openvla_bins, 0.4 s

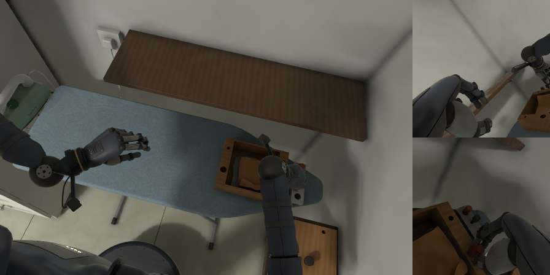R 258 144 923, -6 47 88, 97 -17 16, 12, tips 15 32 124, 23 58 125, 6 60 125, -10 43 56, -22 41 51. L -176 35 745, 62 3 79, -64 60 48, 24, tips 15 -27 124, 23 -67 125, 7 -66 125, -10 -40 66, -21 -39 60. Base. Camera 1833, 7 -47 -88

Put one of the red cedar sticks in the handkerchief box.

128 132 135 128 128 128 0 128 128 128 128 128 128 128 128 128 128 128 128 128 128 128 128 128 128 128 128 128 64 128 128 128 128 128 128 128 128 128 128 128 128 128 128 128 128 128 128
